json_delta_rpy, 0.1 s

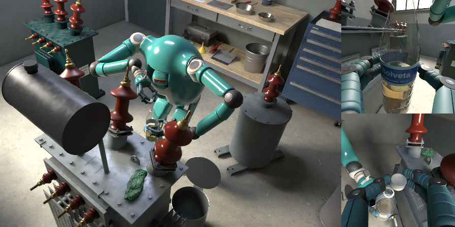R 419 182 1067, 40 84 -37, 91 -31 27, 23, tips 0 -21 146, 12 16 146, -12 21 147. L 413 200 887, 47 -88 0, -88 -47 0, 59, tips 0 40 145, 12 -36 146, -12 -36 146. Camera 1306 974 1996, -61 -45 -65, -63 77 6

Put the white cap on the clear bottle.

{"right": {"position": {"x": -0.6, "y": 4.3, "z": 0.9}, "grip": 0.06}, "left": {"position": {"x": 0.0, "y": 0.1, "z": 0.0}, "grip": 0.35}}
